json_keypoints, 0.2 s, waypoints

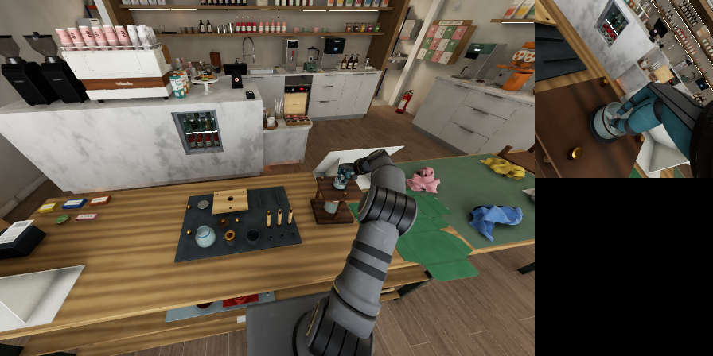R 574 -279 1026, 5 1 -100, 98 20 5, 3, tips 13 28 104, 13 48 106, 5 38 52. Base. Head -9 41. Camera 23 145 1571, 74 -11 -66, -15 -99 0
{"arm": {"points": [567.3, -280.6, 1145.9, 562.5, -281.7, 1025.4, 584.9, -277.1, 1026.7], "thumb": [13.1, 27.6, 104.3], "index": [13.2, 48.3, 106.0], "middle": [5.5, 38.0, 52.4]}, "base": [0.0, 0.0, 0.000], "head": [-0.150, 0.721]}

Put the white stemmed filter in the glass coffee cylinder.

{"arm": {"points": [568.1, -280.8, 1139.6, 564.9, -281.7, 1019.2, 584.4, -277.7, 1020.3], "thumb": [13.6, 35.2, 102.2], "index": [14.1, 38.9, 103.0]}, "base": [0.0, 0.2, 0.000], "head": [-0.148, 0.721]}
